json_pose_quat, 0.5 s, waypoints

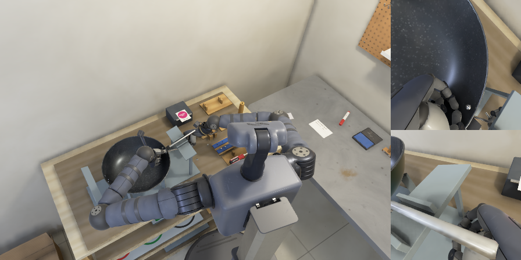R 510 91 91, -44 50 -75, 88 41 -25, 0, tips 18 41 105, 19 56 107, 7 45 63, -11 43 56, -22 42 51. L 469 211 165, 26 -82 -50, -32 -57 76, 0, tips 18 -36 106, 19 -54 108, 6 -44 65, -10 -41 58, -21 -41 52. Base. Camera -417 386 1478, 58 -22 -78, -33 -94 2
{"right": {"position": [0.510, 0.091, 0.091], "rotation": [0.347, -0.536, -0.765, -0.082], "gripper": 0.000, "thumb": [0.018, 0.041, 0.105], "index": [0.019, 0.056, 0.107], "middle": [0.007, 0.045, 0.063], "ring": [-0.011, 0.043, 0.056], "little": [-0.022, 0.042, 0.051]}, "left": {"position": [0.469, 0.211, 0.165], "rotation": [0.459, 0.863, -0.081, 0.193], "gripper": 0.000, "thumb": [0.018, -0.036, 0.106], "index": [0.019, -0.054, 0.108], "middle": [0.006, -0.044, 0.065], "ring": [-0.010, -0.041, 0.058], "little": [-0.021, -0.041, 0.052]}, "base": [0.000, 0.000, 0.000]}

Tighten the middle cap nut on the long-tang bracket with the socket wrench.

{"right": {"position": [0.506, 0.089, 0.093], "rotation": [0.471, -0.470, -0.739, 0.104], "thumb": [0.022, 0.064, 0.090], "index": [0.028, 0.026, 0.074], "ring": [-0.010, 0.043, 0.056]}, "left": {"rotation": [0.459, 0.864, -0.079, 0.194], "thumb": [0.018, -0.040, 0.104], "index": [0.019, -0.050, 0.106], "ring": [-0.010, -0.040, 0.058]}}
